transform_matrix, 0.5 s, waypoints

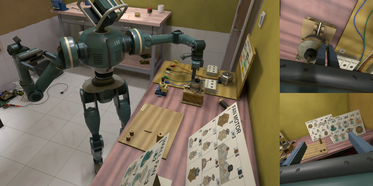R 282 -352 380, 85 53 -7, 53 -85 -2, 110. L 364 485 161, 1 1 -100, -76 65 0, 7. Base. Camera 1212 -329 804, -73 37 -57, 44 90 3
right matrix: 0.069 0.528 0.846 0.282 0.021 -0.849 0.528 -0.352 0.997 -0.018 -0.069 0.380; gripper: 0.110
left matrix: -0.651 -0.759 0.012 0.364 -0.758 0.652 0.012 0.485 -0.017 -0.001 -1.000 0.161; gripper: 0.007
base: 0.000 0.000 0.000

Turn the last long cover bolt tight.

right matrix: 0.068 0.528 0.846 0.282 0.021 -0.849 0.528 -0.352 0.997 -0.018 -0.069 0.380
left matrix: -0.653 -0.757 0.011 0.363 -0.757 0.653 0.013 0.486 -0.017 0.001 -1.000 0.160; gripper: 0.017
